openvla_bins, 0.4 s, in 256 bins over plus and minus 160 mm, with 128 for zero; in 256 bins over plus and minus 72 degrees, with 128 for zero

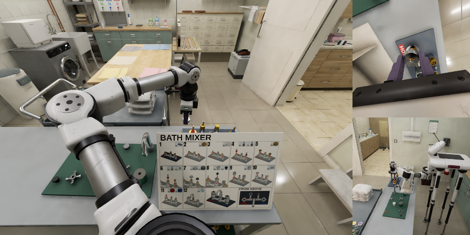R 46 7 642, 0 75 66, 12 -66 74, 32. Base. Camera 1461, 0 -75 -66

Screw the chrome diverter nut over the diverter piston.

192 124 171 128 118 120 61 128 128 128
